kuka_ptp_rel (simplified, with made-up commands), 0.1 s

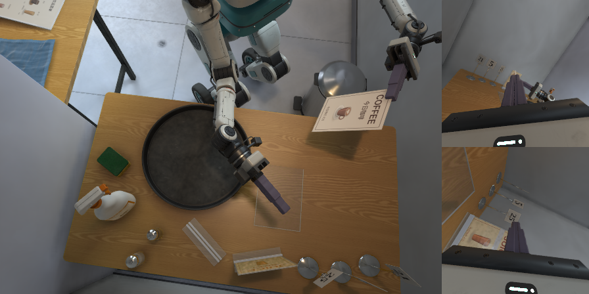R joints 22 -3 35 101 44 -50 22, 655 -399 181, 100 4 -4, 3 28 96, 0. L joints 41 34 -40 89 -46 33 143, 598 23 253, 41 -90 13, -73 -24 65, 0. Torso joints 245. Camera 583 -559 978, -21 16 -97, 61 79 0

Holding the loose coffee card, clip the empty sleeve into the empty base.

R: PTP_REL {A1 0.37, A2 1.65, A3 -0.51, A4 -0.76, A5 -0.71, A6 -3.70, A7 1.40}
R: GRIP(0.1)
L: PTP_REL {A1 2.18, A2 -0.92, A3 0.11, A4 -1.60, A5 -0.62, A6 2.13, A7 -1.60}
SET_torso({t1 1.2})
